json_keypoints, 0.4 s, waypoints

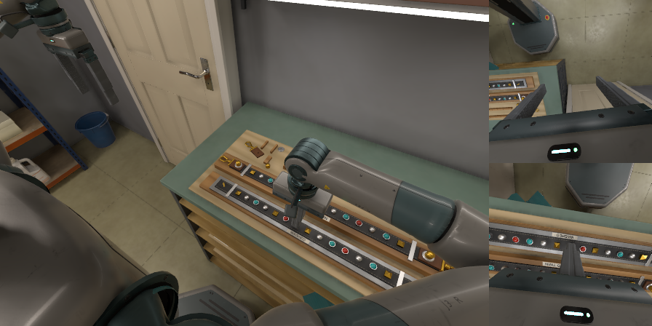R 438 -205 57, 1 0 -100, 7 100 1, 0. L 398 399 334, 0 0 -100, 0 100 0, 128. Base. Camera 118 -285 666, 54 39 -74, 51 -86 -8
{"right": {"points": [436.5, -205.7, 177.2, 437.3, -215.1, 57.2, 438.6, -195.1, 57.3]}, "left": {"points": [398.0, 399.6, 454.4, 398.1, 473.1, 334.0, 397.9, 325.1, 334.7]}, "base": [0.0, 0.0, 0.000]}

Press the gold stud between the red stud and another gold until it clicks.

{"right": {"points": [440.3, -209.7, 177.3, 439.9, -219.4, 57.2, 441.2, -199.4, 57.3]}, "left": {"points": [401.1, 398.6, 454.4, 400.9, 472.4, 334.2, 400.6, 324.4, 334.5]}, "base": [-0.1, -0.6, 0.000]}
